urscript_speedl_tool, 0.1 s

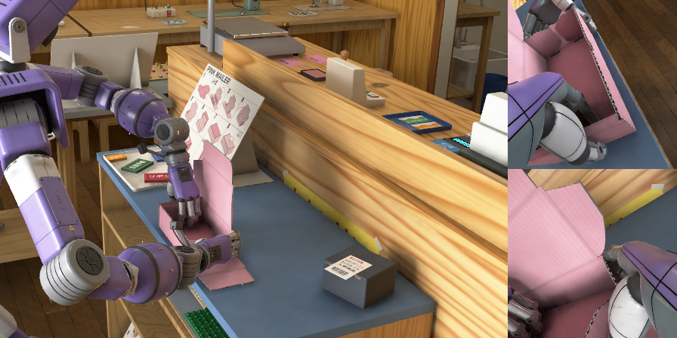R -90 831 1596, -30 34 89, 95 0 32, 96, tips -17 -16 112, 22 121 114, 5 115 124, -13 116 118. L -175 845 1757, -13 97 20, -52 -24 82, 28, tips 15 -32 125, 21 -71 126, 4 -80 125, -13 -75 122. Base. Camera 1670, 1 37 93, 100 -3 0

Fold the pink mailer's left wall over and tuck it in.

speedl(in_tool([0.000, 0.000, 0.000, 0.00, 0.00, 0.00]), a=5) # right
rq_move(0) # right
set_thumb([0.000, 0.000, 0.000]) # right
set_index([0.000, 0.000, 0.000]) # right
set_middle([0.000, 0.000, 0.000]) # right
set_ring([0.000, 0.000, 0.000]) # right
speedl(in_tool([0.002, 0.005, -0.005, 0.24, 0.02, 0.00]), a=5) # left
rq_move(220) # left
set_thumb([0.011, -0.088, -0.043]) # left
set_index([0.000, 0.069, -0.019]) # left
set_middle([0.000, 0.035, -0.010]) # left
set_ring([0.000, 0.023, -0.010]) # left
set_base([0.000, 0.000, 0.00])
